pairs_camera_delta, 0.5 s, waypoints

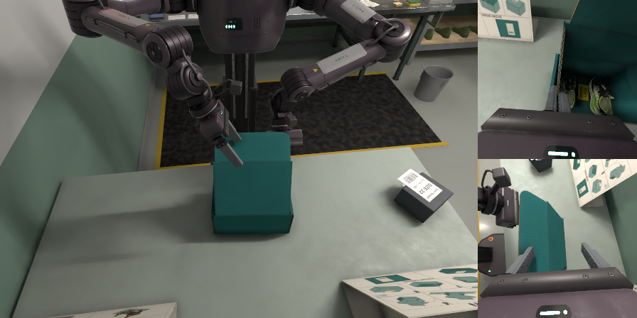R -6 -24 714, 51 68 53, 3 60 -80, 95. L 139 32 877, 5 100 8, -100 5 -6, 2. Base. Camera 839, -1 -66 -75

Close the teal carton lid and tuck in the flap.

R: position x=-2 y=+34 z=+54 rotation rx=+0.2 ry=+1.1 rz=+0.5 grip=-38 | L: position x=+1 y=+1 z=+0 rotation rx=+0.4 ry=+0.1 rz=-0.6 grip=-2 | base forward=+0 left=+0 turn_left=+0.0
